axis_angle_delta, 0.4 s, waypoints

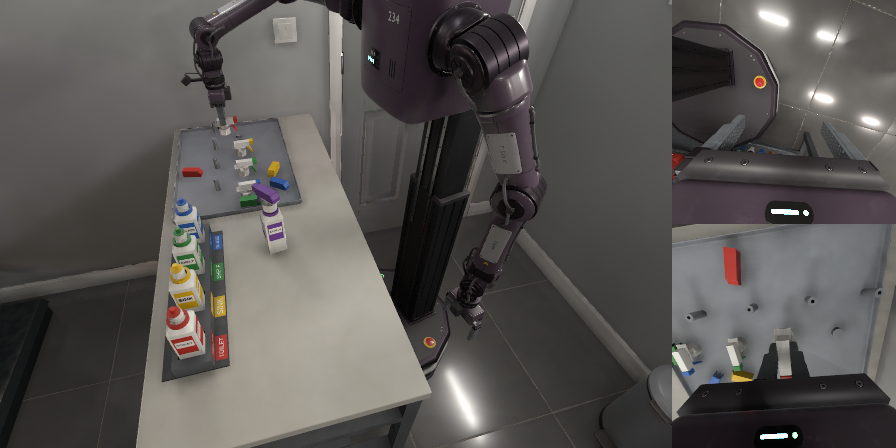R 426 -542 1000, 1 0 -100, -23 -97 0, 16. L -58 280 569, -1 0 -100, 0 100 0, 110. Base. Camera 579 693 1625, -31 -65 -69, -90 43 0

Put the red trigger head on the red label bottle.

right position: 6.6 12.3 3.9; rotation: 0.04 0.14 -0.99 3.1; gripper: 0.0
left position: -0.1 0.0 0.0
base: 0.0 0.0 0.0
